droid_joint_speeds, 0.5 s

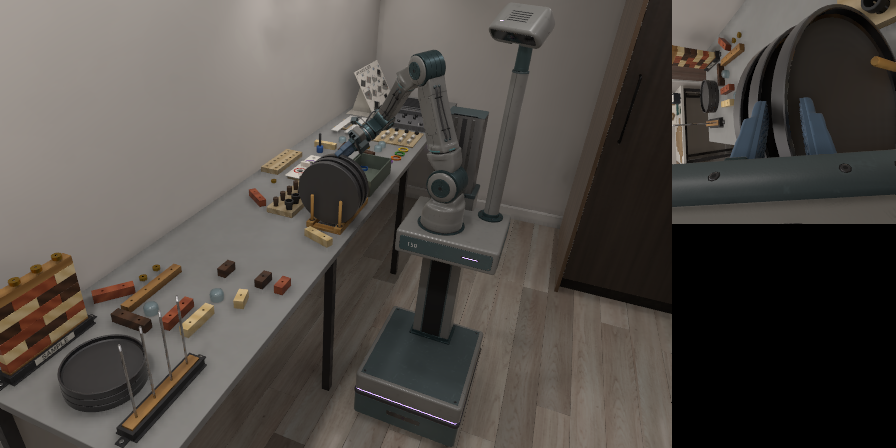R joints 99 15 -28 128 -106 -69 -71, -3 -427 260, 66 -52 -54, -64 -1 -77, 28. Torso joints 519. Base. Camera 1639 270 980, -80 -34 -50, -41 91 3

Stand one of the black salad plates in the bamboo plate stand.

[-0.01, -0.01, 0.00, 0.01, 0.01, 0.01, 0.00, 0.75, 0.000, 0.000, 0.000, 0.000]
